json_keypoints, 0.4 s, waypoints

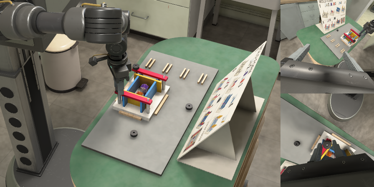R 392 -141 104, 0 0 -100, -58 81 0, 34. L 510 370 295, 43 -68 -59, -85 -53 0, 110. Base. Camera 821 -1314 1246, -21 70 -68, 96 28 -1
{"right": {"points": [392.2, -141.0, 224.3, 408.3, -163.3, 104.4, 376.6, -119.1, 104.3]}, "left": {"points": [458.3, 452.2, 365.4, 455.1, 335.5, 294.6, 565.1, 404.8, 294.8]}, "base": [0.0, 0.0, 0.000]}

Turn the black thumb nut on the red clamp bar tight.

{"right": {"points": [391.7, -140.8, 224.0, 397.9, -149.2, 104.0, 385.8, -132.9, 104.0]}, "left": {"points": [458.6, 452.3, 365.3, 455.4, 335.7, 294.5, 565.3, 405.0, 294.7]}, "base": [0.1, 0.0, 0.000]}
